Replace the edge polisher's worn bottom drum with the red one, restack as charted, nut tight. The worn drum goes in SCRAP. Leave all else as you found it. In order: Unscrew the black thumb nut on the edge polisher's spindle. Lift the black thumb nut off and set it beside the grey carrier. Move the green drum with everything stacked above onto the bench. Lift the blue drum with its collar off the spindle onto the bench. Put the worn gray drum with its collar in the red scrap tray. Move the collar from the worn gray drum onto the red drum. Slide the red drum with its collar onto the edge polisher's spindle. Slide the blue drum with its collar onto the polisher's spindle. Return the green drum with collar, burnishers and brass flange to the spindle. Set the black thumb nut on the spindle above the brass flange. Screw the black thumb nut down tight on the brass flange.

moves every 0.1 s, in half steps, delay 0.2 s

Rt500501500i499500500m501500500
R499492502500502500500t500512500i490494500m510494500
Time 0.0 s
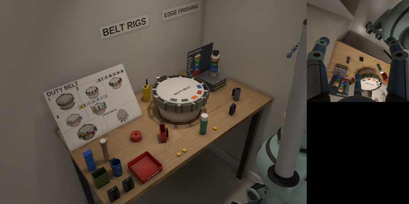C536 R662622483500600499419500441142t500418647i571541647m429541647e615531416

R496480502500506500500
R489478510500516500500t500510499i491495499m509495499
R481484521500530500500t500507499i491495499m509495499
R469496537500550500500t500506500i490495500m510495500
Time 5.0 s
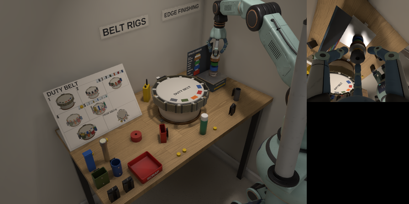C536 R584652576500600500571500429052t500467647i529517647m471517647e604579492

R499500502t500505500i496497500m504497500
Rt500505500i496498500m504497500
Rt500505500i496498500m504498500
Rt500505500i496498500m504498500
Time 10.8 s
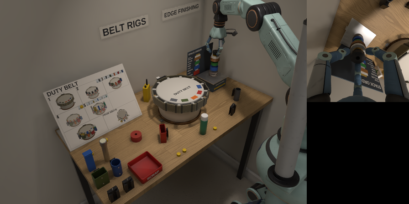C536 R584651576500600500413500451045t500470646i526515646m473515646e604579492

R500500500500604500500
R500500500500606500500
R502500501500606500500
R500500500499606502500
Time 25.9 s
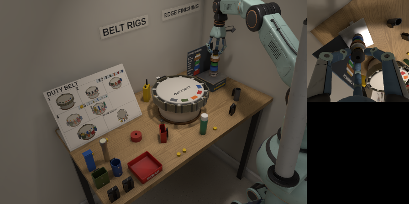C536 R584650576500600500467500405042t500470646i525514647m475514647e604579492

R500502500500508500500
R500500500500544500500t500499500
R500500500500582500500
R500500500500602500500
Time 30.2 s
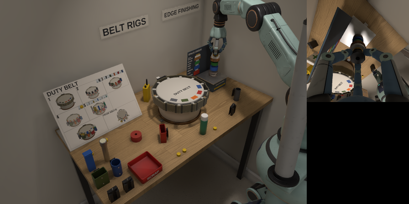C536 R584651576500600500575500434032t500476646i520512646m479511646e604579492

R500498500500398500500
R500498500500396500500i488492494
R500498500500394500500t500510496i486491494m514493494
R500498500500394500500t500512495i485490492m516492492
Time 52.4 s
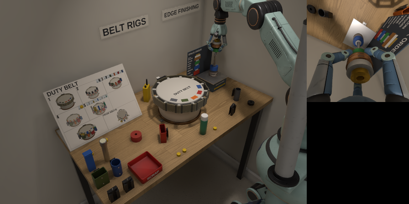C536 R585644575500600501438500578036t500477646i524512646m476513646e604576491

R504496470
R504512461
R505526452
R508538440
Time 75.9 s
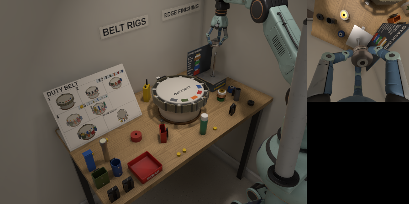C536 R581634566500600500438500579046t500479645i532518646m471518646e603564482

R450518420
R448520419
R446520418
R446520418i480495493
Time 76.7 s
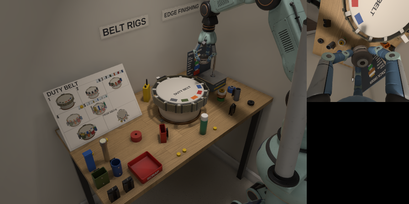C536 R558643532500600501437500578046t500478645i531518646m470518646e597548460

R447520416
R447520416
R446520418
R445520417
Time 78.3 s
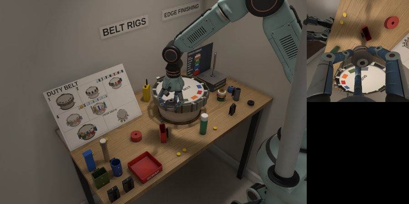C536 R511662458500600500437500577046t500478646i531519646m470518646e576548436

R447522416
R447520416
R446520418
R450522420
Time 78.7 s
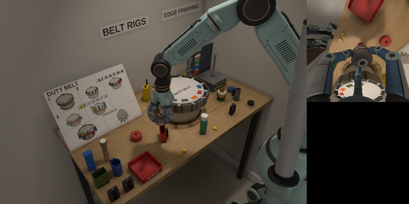C536 R499667440500600500437500577046t500478646i531519646m470518646e566553430

R452526423
R458532434
R464540447
R475550460
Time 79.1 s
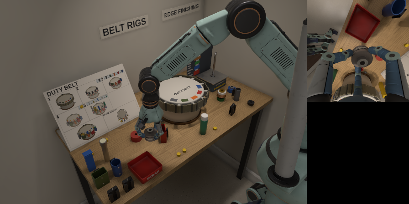C536 R488672423500600500437500577046t500478646i531519646m470518646e557561422

R482558471
R488556481
R493548489
R498536496
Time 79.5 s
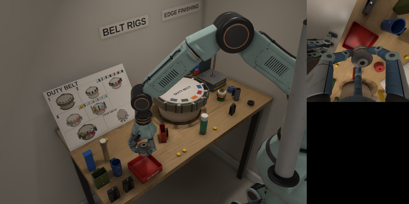C536 R483684414500600500437500577046t500478646i531519646m470518646e550569419

R500524500
R500512500
hold
hold
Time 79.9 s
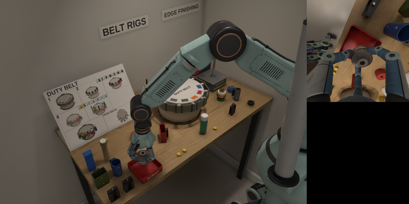C536 R482691414500600500437500577046t500478646i531519646m470518646e548572419

hold
R498504503
R493510505
R491518504
R494526503
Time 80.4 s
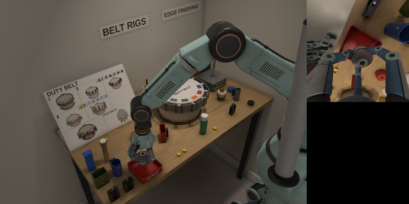C536 R482692414500600500437500577046t500478646i531519646m470518646e547574419

R496532502
R499530502
R500526500
R500518500
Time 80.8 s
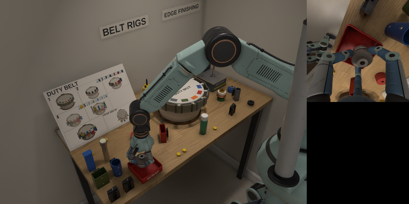C536 R480698415500600500437500577046t500478646i531519646m470518646e544578419

R500508500
hold
hold
hold
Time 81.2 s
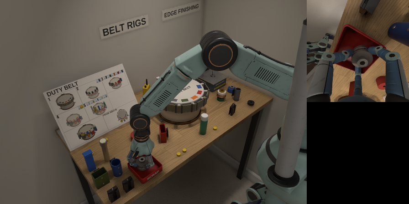C536 R480701415500600500437500577046t500478646i531519646m470518646e543579419

R500504500
R500508500
R500512500
R500510500
R500510500
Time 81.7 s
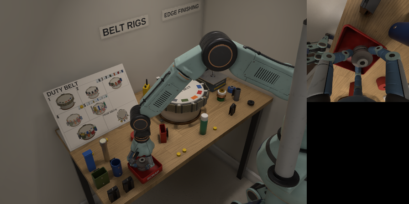C536 R480702415500600500437500577046t500478646i531519646m470518646e543581419

R500512500
R500498500
hold
hold
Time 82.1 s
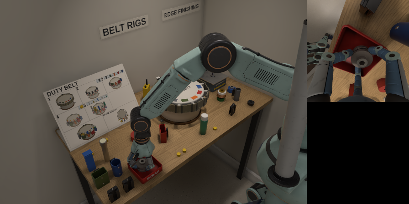C536 R480704415499600500437499577046t500478646i531519646m471517646e543581419

hold
hold
hold
Rt500502499i486495496m513496496
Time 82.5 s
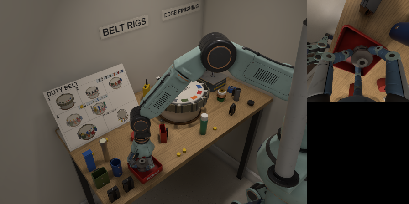C536 R480703415500600500437500577046t500478646i531519646m471517646e543581419

Rt500501500i496499499m504499499
Rt500499500i501501500m499501500
Rt500497500i503502500m498502500
Rt500493500i504503500m496503500
Rt500486500i506504500m494504500
Ri503502500m496502500
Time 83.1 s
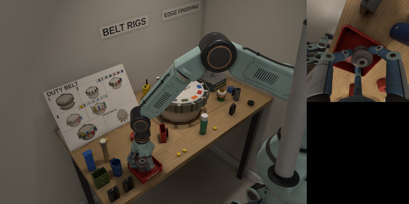C536 R480703415500600500437500577051t500475646i534520646m468519646e543581419

Ri499499500m500499500
Ri497498501m501498501
R500492500t500499501m502498501
R500484500i497498501
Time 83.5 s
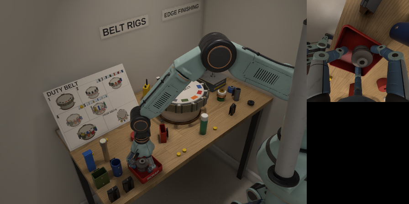C536 R480703415500600500437500577064t500462646i536521646m465520646e543581419

R499478502i498498500
R496476502
R494482506
R490492508
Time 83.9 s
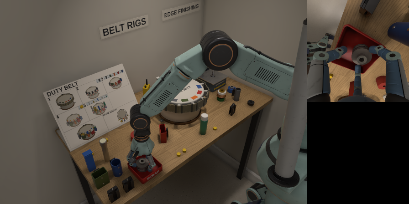C536 R480699415500600500437500577061t500462647i533519647m467519647e544578419

hold
hold
hold
Rt500508500i493496500m507496500
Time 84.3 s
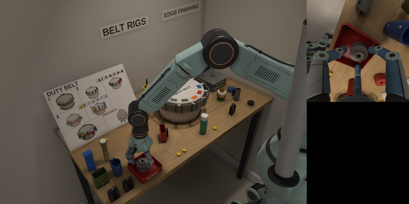C536 R479698416500600500437500577061t500462647i533519647m467519647e544578420

Rt500503499i497499499m503499499
R499500502t500507498i491495498m509495498
Rt500506500i495497500m505497500
Rt500504501i497498501m503498501
Rt500503501i497499501m503498501
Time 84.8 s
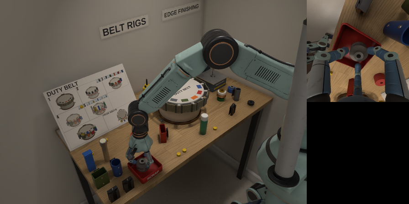C536 R479698416500600500437500577047t500468646i527516646m473516646e544579420

Rt500502499i497498499m503498499
Rt500508497i490494496m510494496
Rt500504499i496497499m504498499
Rt500507498i492495497m508495497
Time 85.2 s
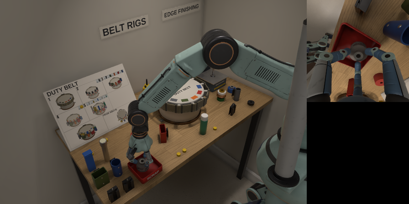C536 R479698416500600500437500577038t500473646i523513646m477513646e544579420

Rt500497502i503502502m497502502
R500502500i504503502m496503502
R500506500
R500510500i503502501
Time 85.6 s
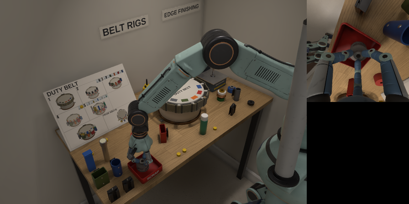C536 R479698416500600500437500577030t500476646i519511646m480511646e544579420

R500508500
R500500500
hold
hold
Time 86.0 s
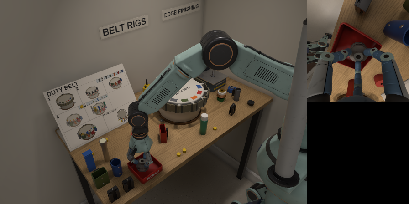C536 R479699416500600500437500577035t500474647i522513646m478513646e544579420

hold
Rm499500500
hold
Rt500502500i499499500m500499501
Rt500505500i496498500m503498500
R500502500t500505500m504498500
Rt500505500i496498500m504497500
Rt500505500i496497500m504498500
Rt500505500i496497500m504498500
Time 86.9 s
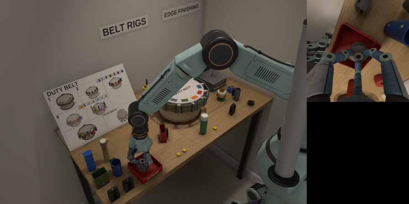C536 R479699416500600500437500577028t500478647i519511646m480511646e544579420

Rt500505500i496497500m504498500
Rt500501499i499500499m501499499
Rt500504498i495497497m505497497
Rt500507496i490495495m509495495
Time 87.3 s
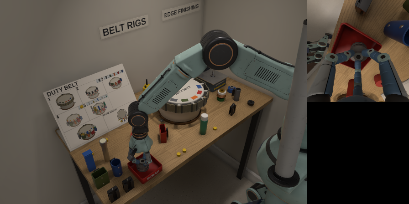C536 R479699416500600500437500577022t500482647i517509647m483510647e544579420

Rt500509496i488494494m511494495
R500494500i489494495
R499480502
R499470506m511494495
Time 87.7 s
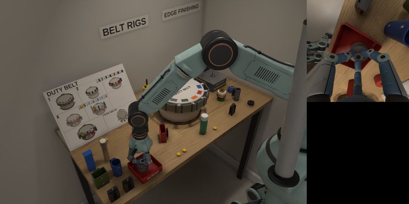C536 R479698416500600500437500577020t500483646i516509646m483509646e544579420

R496466514
R495472529
R491484548
R487492566
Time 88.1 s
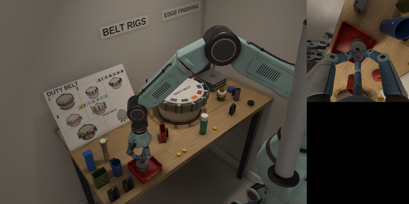C536 R478692419500600500437500577020t500483646i516509646m484509646e546576421

R484496583
R483498592
R483498597501502498500
R483498592
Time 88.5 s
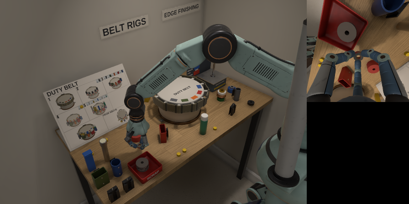C536 R475691437500600500437500577020t500483646i516509646m484509646e545579430

R485498586
R487504569
R491512548
R493518531
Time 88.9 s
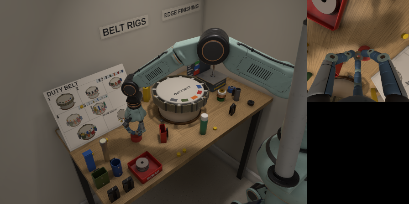C536 R472691455501600500437501578020t500483646i516509646m484509646e544585438

R497524517
R499520506
hold
hold
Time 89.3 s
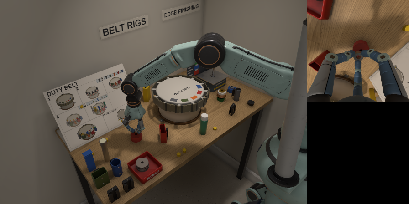C536 R471695460501600500437501578020t500483646i516509646m484509646e543590441

R498500499
R495506501
R491514504
R491518504
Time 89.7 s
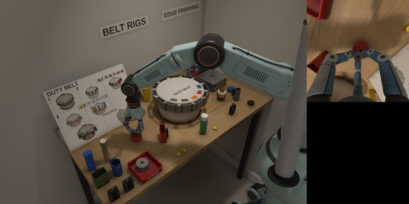C536 R470696460501600500437500578020t500483646i516509646m484509646e543591441

R495520501
R497512501
hold
hold
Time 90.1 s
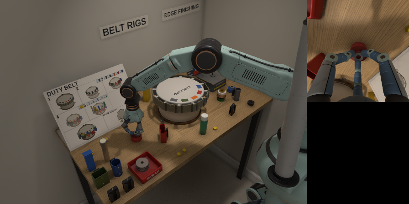C536 R469699460501600500437500578020t500483646i516509646m484509646e541594441

R502502501
R501504503
hold
hold
hold
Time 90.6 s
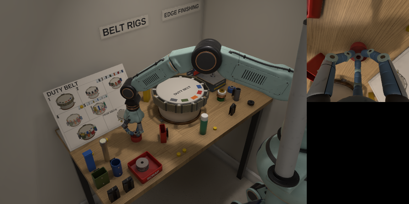C536 R469700461501600500437500578020t500483646i516509646m484509646e541595441

R501500498
hold
Ri489495495
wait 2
Rt500504499i494497498m506497498
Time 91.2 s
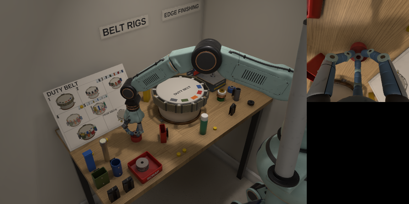C536 R469700461501600500437500578020t500483646i516509646m484509646e541595441

Rt500499500i500499500m501500500
Rt500498500i502501500m498501500
Rt500496500i504502500m496502500
Rt500489500i509506500m491505500
